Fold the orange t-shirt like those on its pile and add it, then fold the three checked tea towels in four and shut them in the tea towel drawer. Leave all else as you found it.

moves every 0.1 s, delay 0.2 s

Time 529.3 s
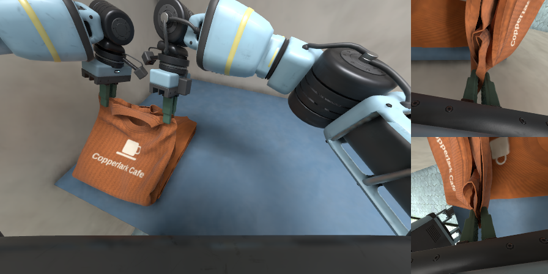C552 R474568319479591465529540587007e550530299 L421568336458587473471459414008e402513287 E500552

R496499493500499500500 L495499491 B506500494
R498500496 L497500495
hold
hold
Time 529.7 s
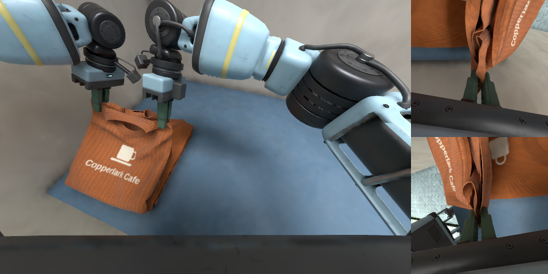C552 R472569315480591464528540587007e550531299 L419569332459587472473459413008e397512285 E500552

hold
hold
hold
hold
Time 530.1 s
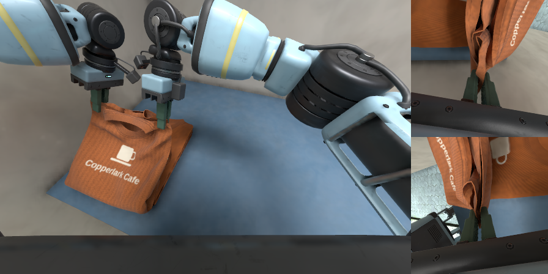C552 R472569315480591464528540587007e550531299 L418569332459587472473459413008e397512285 E500552

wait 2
R501500503 L501500503
R502500507499500501500 L502500507499500501500
R503501511498500501500 L504501511498500501500
R504502513497500501500 L505501513497500501500
